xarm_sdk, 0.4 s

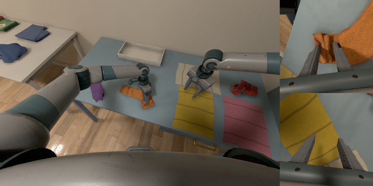R 502 -314 988, 1 0 -100, 84 55 1, 60. L 509 -47 846, -32 -13 -94, 87 36 -35, 35. Base. Head 0 58. Camera 125 -2 1584, 53 0 -85, 0 -100 0
right.set_servo_cartesian([502.3, -313.6, 987.9, 179.7, 0.1, 123.0])
right.set_gripper_position(399)
left.set_servo_cartesian([508.9, -47.3, 846.4, -159.8, -0.1, 112.6])
left.set_gripper_position(233)
base.move(0.0, 0.0, 0.0)
head.move(0.0, 58.0)

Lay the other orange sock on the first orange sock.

right.set_servo_cartesian([502.4, -313.7, 987.9, 179.6, 0.1, 123.0])
left.set_servo_cartesian([518.0, -43.7, 845.1, -169.3, 0.1, 112.4])
left.set_gripper_position(332)
base.move(-0.2, 0.0, 0.0)
head.move(0.1, 57.9)
